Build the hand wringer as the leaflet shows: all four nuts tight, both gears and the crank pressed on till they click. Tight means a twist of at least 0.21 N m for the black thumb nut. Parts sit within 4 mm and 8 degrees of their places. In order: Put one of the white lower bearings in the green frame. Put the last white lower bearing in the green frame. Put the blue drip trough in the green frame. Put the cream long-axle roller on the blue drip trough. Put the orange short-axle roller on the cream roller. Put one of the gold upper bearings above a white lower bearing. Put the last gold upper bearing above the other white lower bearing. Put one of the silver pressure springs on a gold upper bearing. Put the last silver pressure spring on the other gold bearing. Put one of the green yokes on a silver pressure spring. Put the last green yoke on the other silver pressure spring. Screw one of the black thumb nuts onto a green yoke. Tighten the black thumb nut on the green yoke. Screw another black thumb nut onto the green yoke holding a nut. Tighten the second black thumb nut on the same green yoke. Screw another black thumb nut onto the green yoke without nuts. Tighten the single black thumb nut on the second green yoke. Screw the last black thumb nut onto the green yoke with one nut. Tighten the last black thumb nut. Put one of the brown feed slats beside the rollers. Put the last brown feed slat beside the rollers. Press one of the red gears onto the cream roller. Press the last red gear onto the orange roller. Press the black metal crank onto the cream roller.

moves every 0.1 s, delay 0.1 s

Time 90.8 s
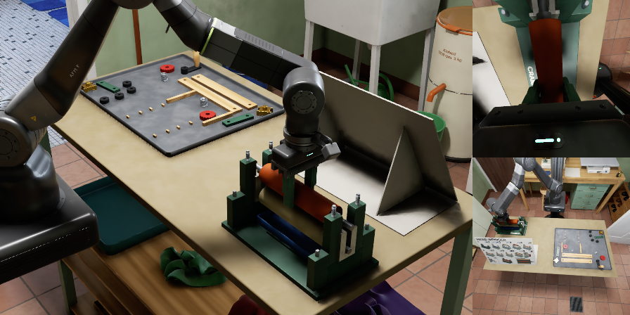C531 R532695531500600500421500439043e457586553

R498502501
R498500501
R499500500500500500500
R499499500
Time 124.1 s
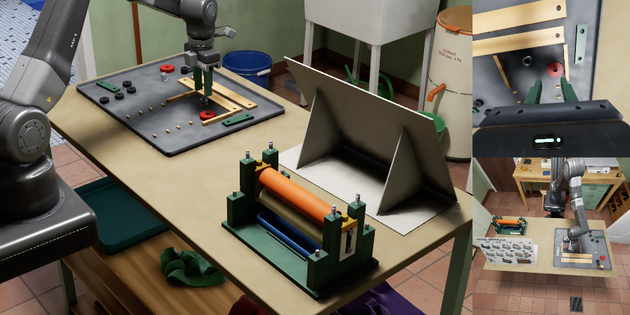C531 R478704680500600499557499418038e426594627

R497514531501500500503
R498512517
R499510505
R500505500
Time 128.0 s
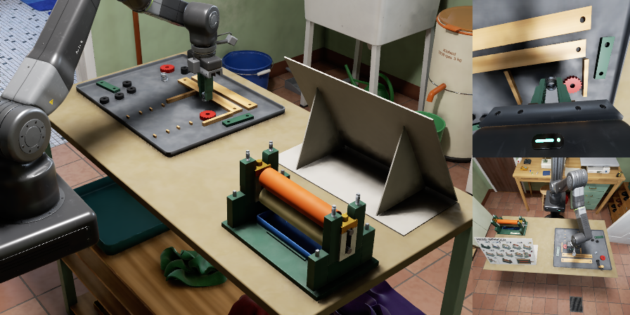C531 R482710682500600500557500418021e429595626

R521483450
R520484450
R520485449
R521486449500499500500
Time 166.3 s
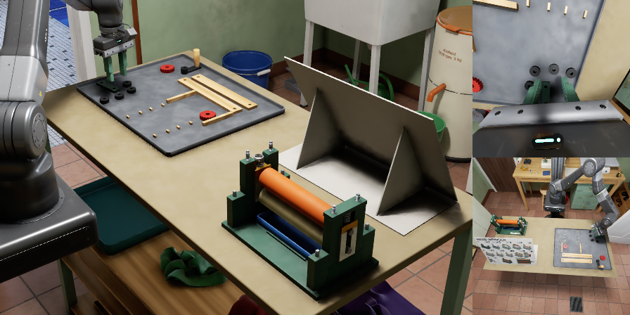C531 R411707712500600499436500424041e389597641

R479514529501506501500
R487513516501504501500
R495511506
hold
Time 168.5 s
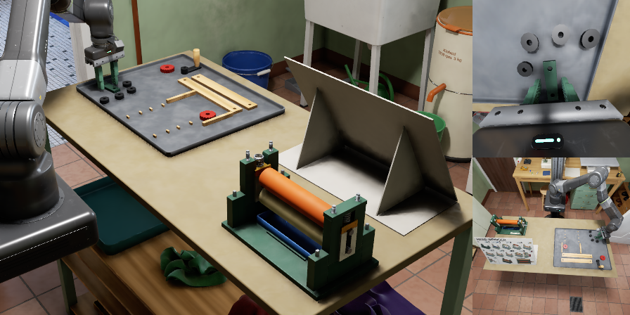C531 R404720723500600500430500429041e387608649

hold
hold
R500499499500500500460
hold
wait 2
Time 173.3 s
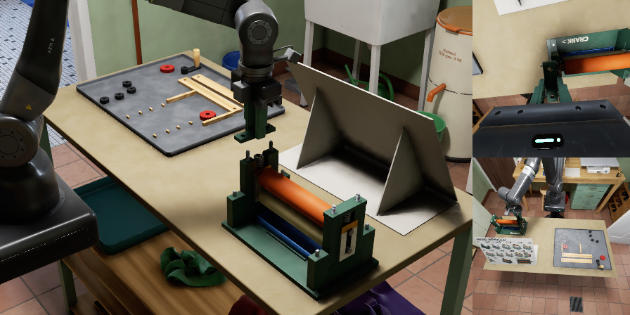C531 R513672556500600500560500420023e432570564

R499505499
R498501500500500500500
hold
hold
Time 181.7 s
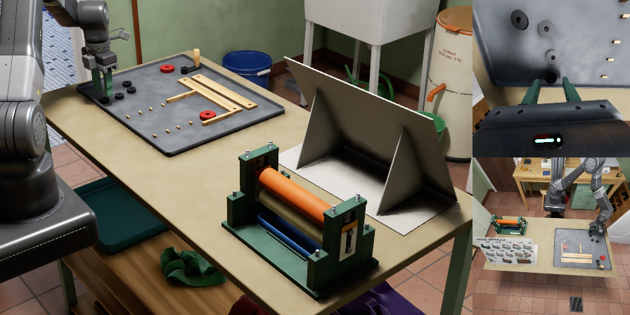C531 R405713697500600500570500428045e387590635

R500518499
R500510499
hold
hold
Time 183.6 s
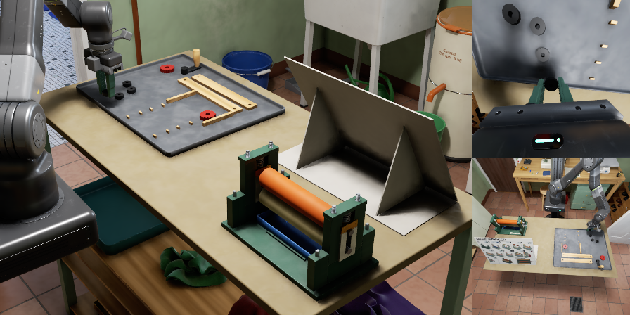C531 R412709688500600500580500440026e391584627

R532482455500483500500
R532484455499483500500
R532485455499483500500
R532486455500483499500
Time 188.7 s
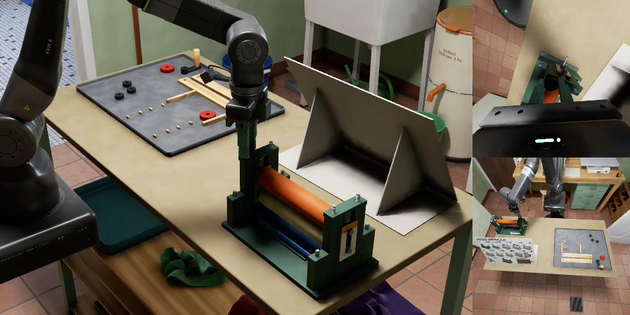C531 R507678551500600500539500592026e430569562

R499500501500522500500
R499500501500544500500
R499500500500552500500
R499500500500553500500
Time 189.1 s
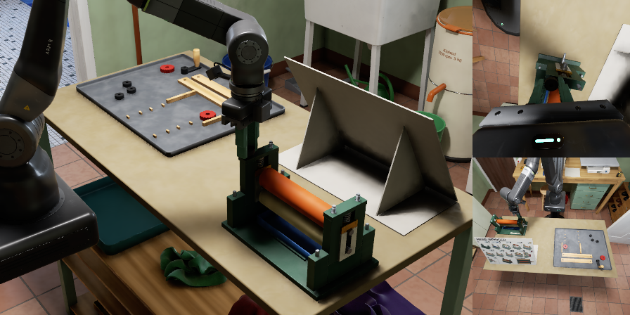C531 R507678551500600500573500568026e430569562

R499500500500553500500
R498500500500553500500
R498500500500553500500
R498500500500553500500
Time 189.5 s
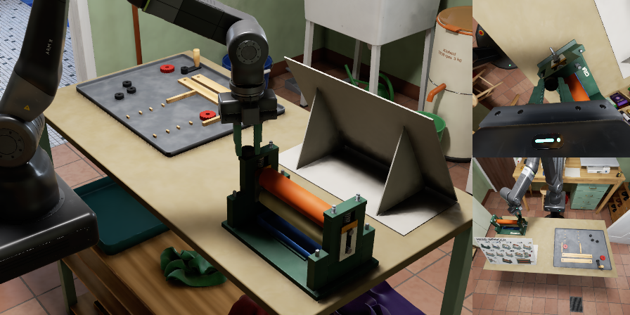C531 R507678551500600500600500495026e430569562

R498500500500553500500
R498500500500553500500
R498500500500553500500
R497500500500553500500
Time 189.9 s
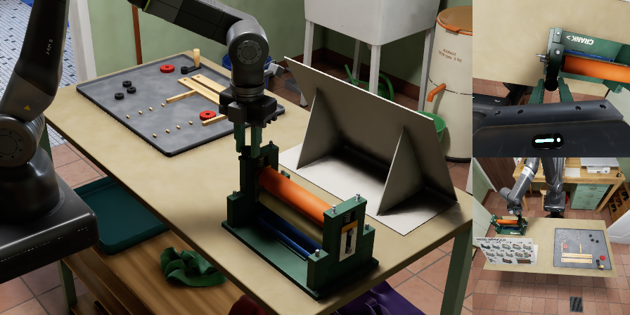C531 R507678551500600500566500425026e430569562

R497500500500553500500
R497500500500553500500
R497500501500553500500
R497500501500553500500
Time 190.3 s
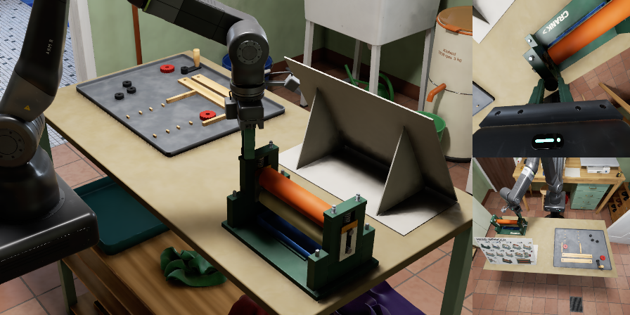C531 R507678551500600500492500400026e430569562

R497500501500553500500
R497500501500553500500
R497500501501553500500
R497500501501553500500
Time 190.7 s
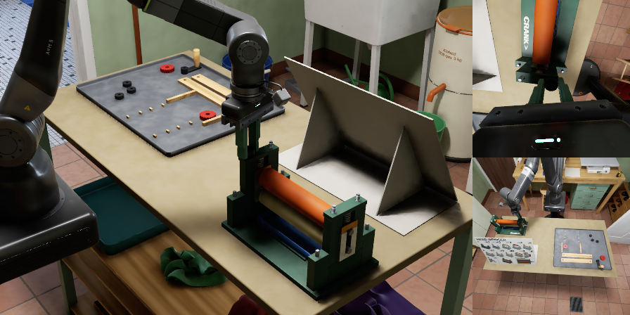C531 R507678551500600500423500436026e430569562

R498500501500553500500
R498500502500553500500
R498500502501553500500
R498500502501553500500
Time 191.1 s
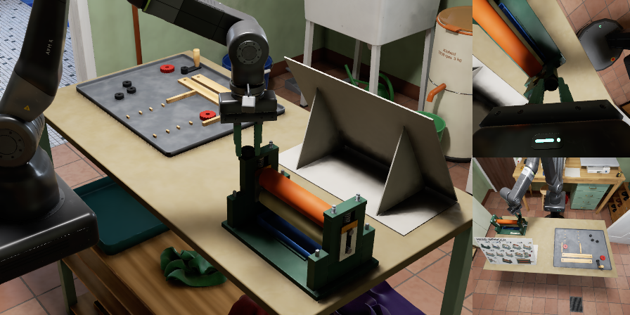C531 R507678551500600500401500511026e430569562

R498500502500553500500
R498500502500553500500
R498500501500553500500
R499500501500549500500
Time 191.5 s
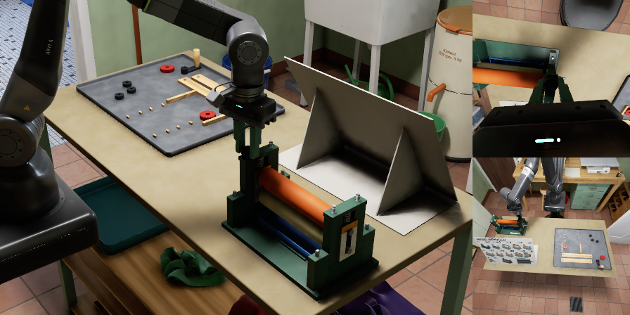C531 R507678551500600500439500579026e430569562

R499500501500531500500
hold
hold
hold
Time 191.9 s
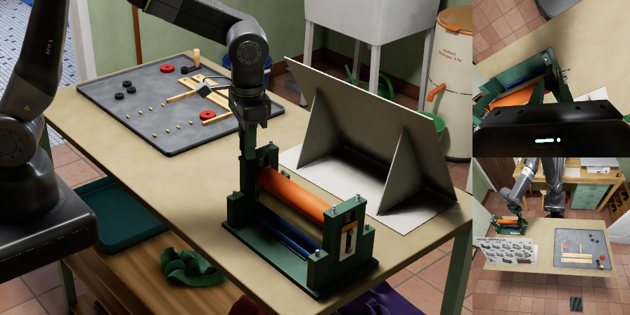C531 R507678551500600500472500596026e430569562

R499500501500500500510
R499500501500500500508
hold
hold
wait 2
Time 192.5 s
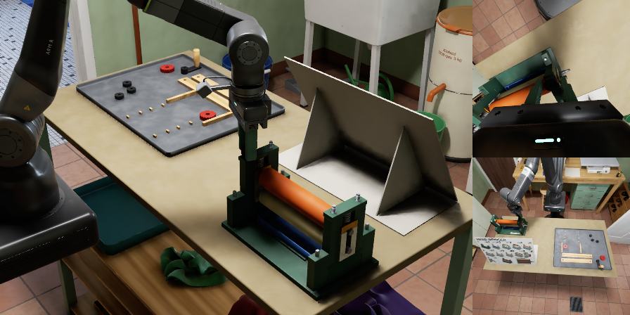C531 R507679551500600500472500596036e430569562

R498499500500488500500
R499499500500468500500
R499499500500454499500
R499499501500449499500
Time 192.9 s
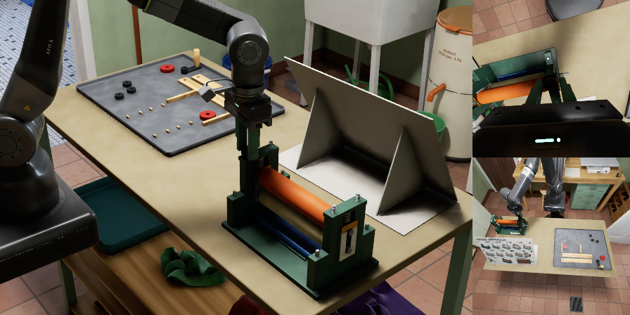C531 R507679551500600500436500577034e430569562

R498499501500448500500
R499499500500448500500
R499499500500449500500
R499499500500449500500
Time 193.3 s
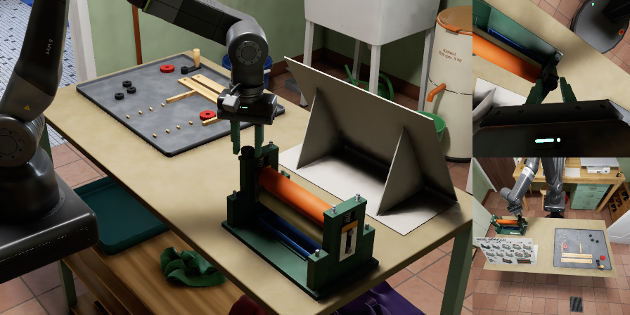C531 R507678551500600500400500509034e430569562

R499499500500448500500
R499499500500448500500
R499499500500449500500
R499499500500449500500
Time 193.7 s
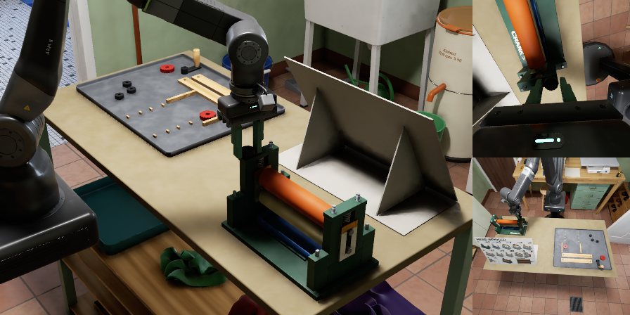C531 R507678551500600500423500437034e430569562

R498499500500448500500
R498499501500448500500
R499499501500449500500
R499499500500449500500
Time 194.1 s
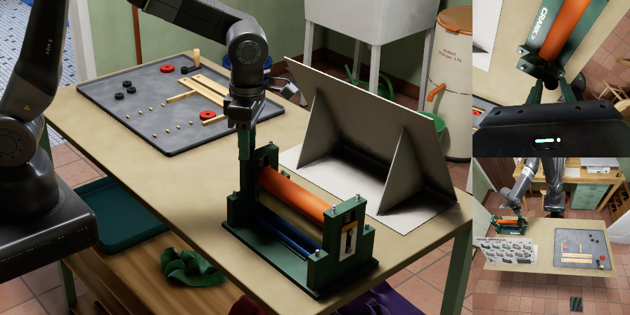C531 R507678551500600500490500401034e430569562

R499500500500448500500
R499499500500448500500
R499499500500449500500
R499499500500449500500
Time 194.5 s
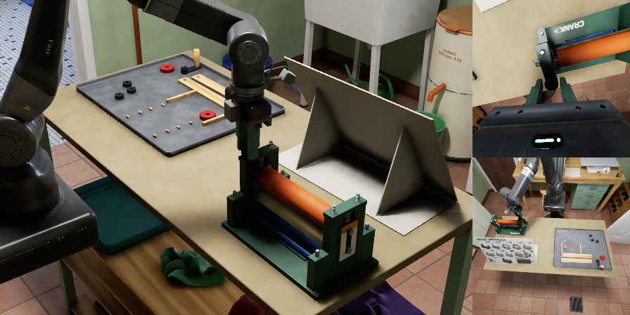C531 R507678551500600500562500422034e430569562

R499499500500448499500
R499499501500448499500
R498499501500449500500
R498499500500449500500
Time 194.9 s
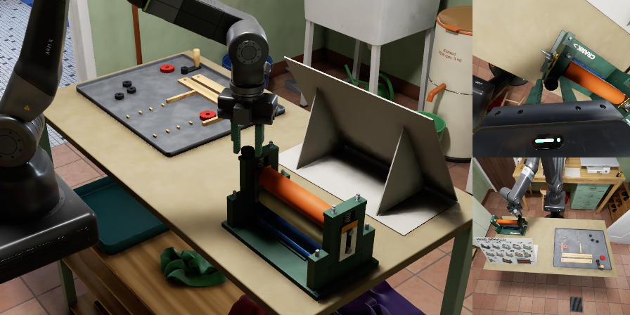C531 R507678551500600500599500488034e430569562

R499499500500448500500
R499499500500448500500
R499499500500449499500
R499499500500449499500
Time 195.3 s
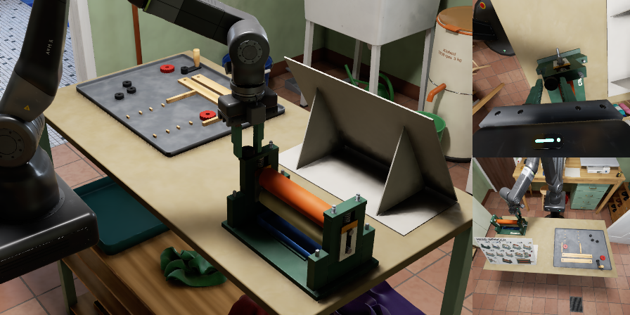C531 R507678551500600500579500562034e430569562

R499499500500448500500
R499499501500448500500
R499500501500460500500
R498499500500481500500
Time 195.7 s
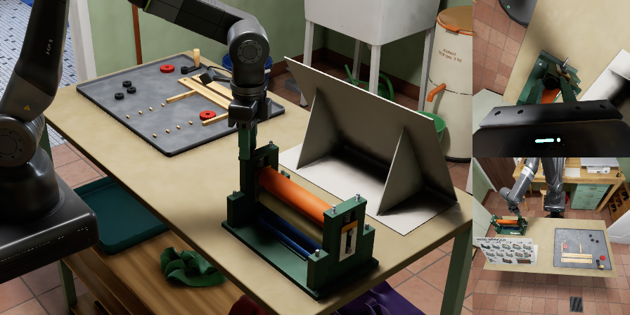C531 R507678551500600500519500598034e430569562

hold
hold
R499500501500500499465
hold
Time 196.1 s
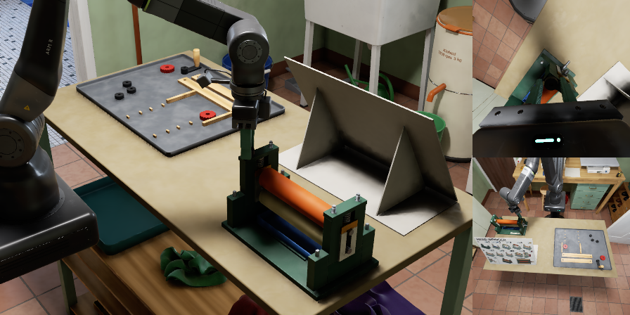C531 R507678551500600500515500599034e430569562

R499499500500500500500
hold
hold
hold
R499499501500512500500
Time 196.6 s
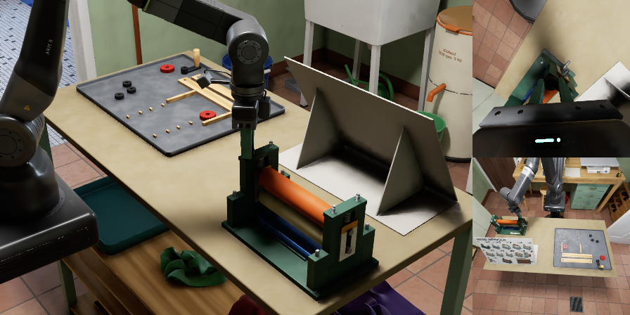C531 R507678551500600500515500599027e430569562

R499499501500533500500
R499499501500547500500
R499499501500551500500
R499499500500551500500
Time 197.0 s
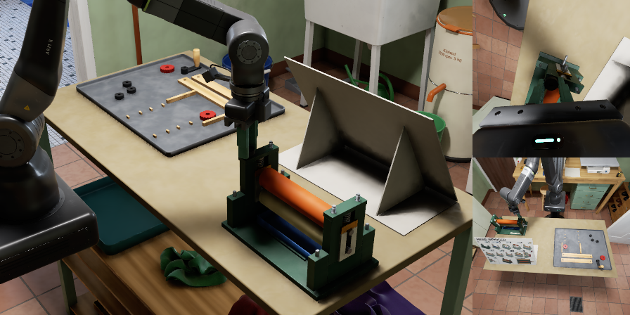C531 R507678551500600500562500579027e430569562

R499499500500552500500
R499499500500552500500
R499499500500551500500
R499499500500551500500
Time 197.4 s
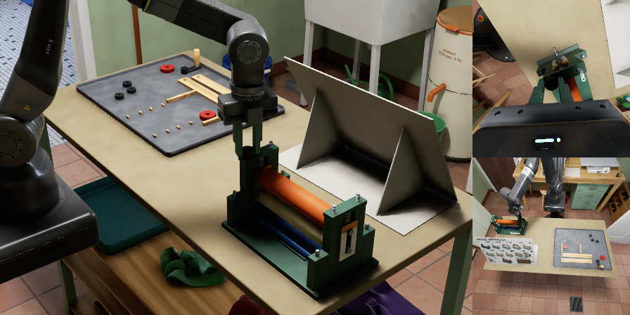C531 R507678551500600500599500513027e430569562

R499499500500552500500
R499499501500552500500
R498499501500552500500
R498499500500552500500
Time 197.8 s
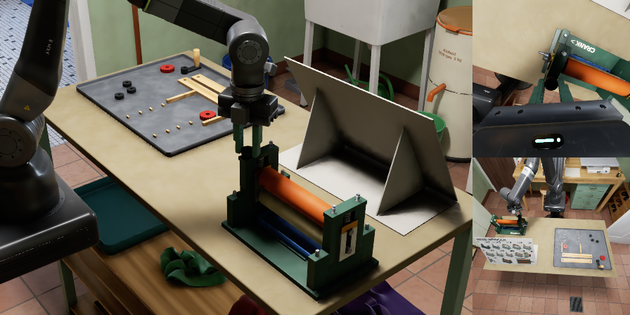C531 R507678551500600500579500439027e430569562

R498499500500552500500
R498499500500551500500
R498499501500551500500
R498499501500552500500
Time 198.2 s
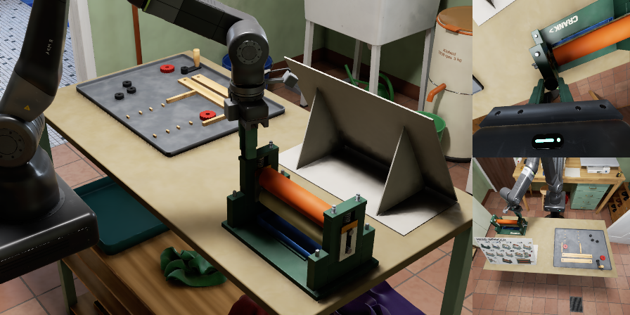C531 R507678551500600500514500401027e430569562

R498499501500552500500
R498499501500552500500
R498499501500552500500
R498499501500551500500
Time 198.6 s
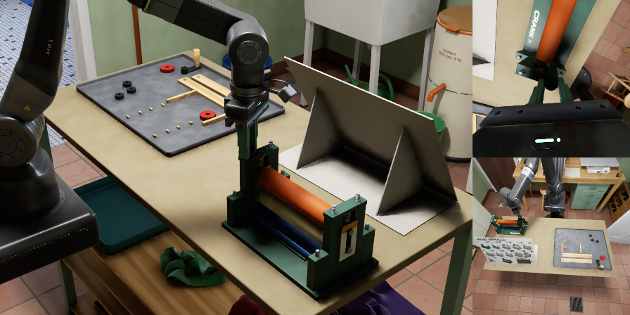C531 R507678551500600500440500420027e430569562

R498499501500551500500
R498499501500552500500
R498499501500552500500
R499499501500552500500
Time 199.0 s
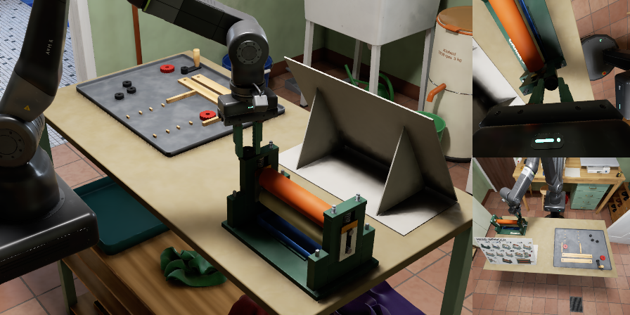C531 R507678551500600500401500485027e430569562

R499499501500552500500
R499499501500551500500
R499499501500551500500
R499499501500552500500
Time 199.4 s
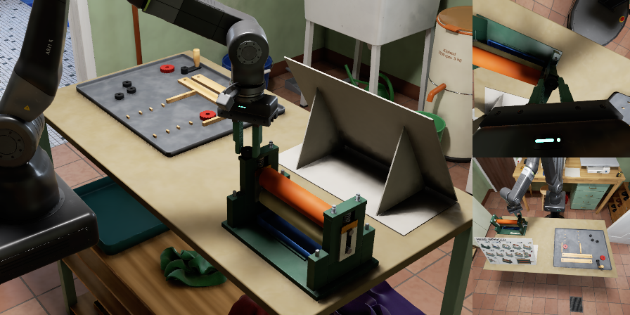C531 R507678551500600500419500559027e430569562

R499499501500552500500
R499499501500540500500
R499499501500519500500
hold
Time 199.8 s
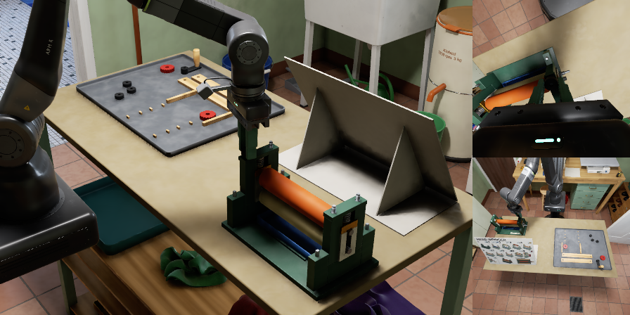C531 R507678551500600500471500596027e430569562

hold
R499499501500500500510
R499499501500500500508
hold
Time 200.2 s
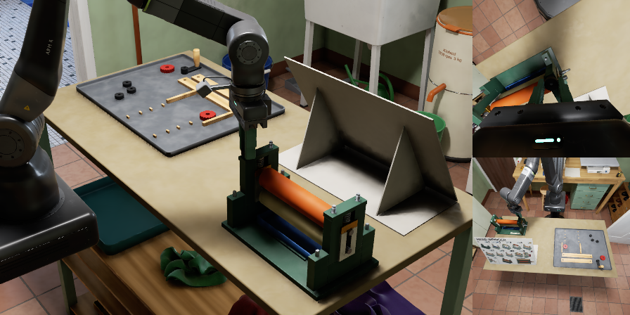C531 R507678551500600500472500596037e430569562

hold
R498499500500496500500
R498499500500478500500
R499499500500459500500
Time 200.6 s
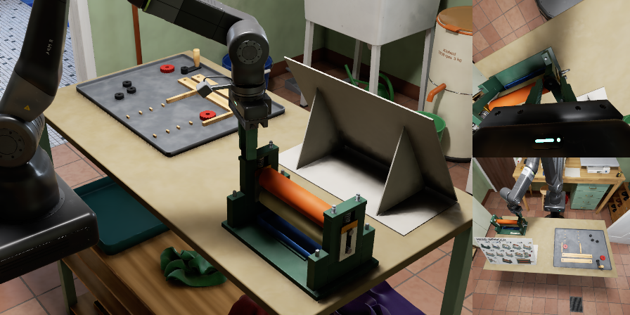C531 R507678551500600500459500591035e430569562

R499500500500451500500
R499500500500449500500
R499499500501448500500
R499499500501448500500
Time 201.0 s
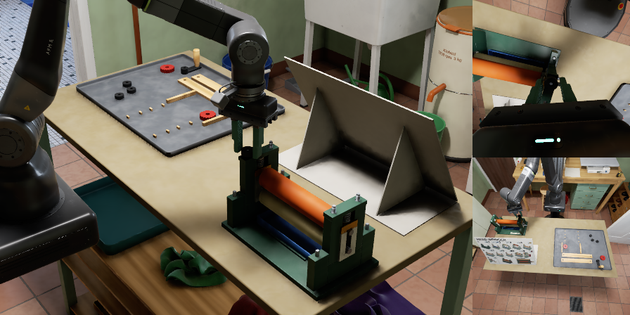C531 R507678551500600500407500538035e430569562

R498499500500448500500
R498499501500449500500
R499499501500449500500
R499499500500448499500
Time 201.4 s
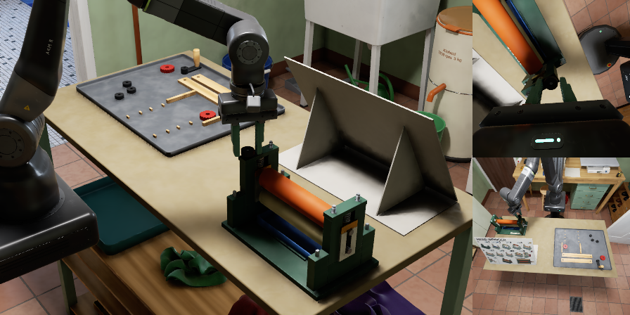C531 R507678551500600500408500462035e430569562

R499499500500448499500
R499499500500449500500
R499500500500449500500
R499500500500448500500
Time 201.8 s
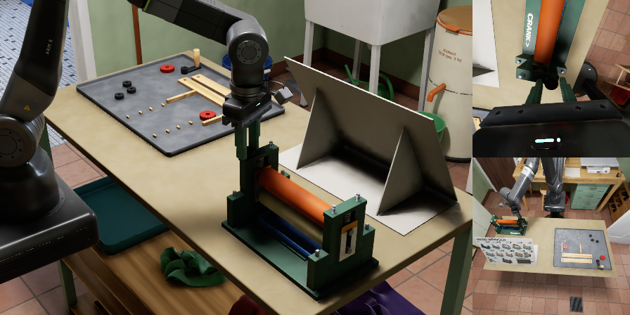C531 R507678551500600500461500408035e430569562

R498499500500448500500
R498499501500448500500
R499499501500449500500
R499499500500449500500
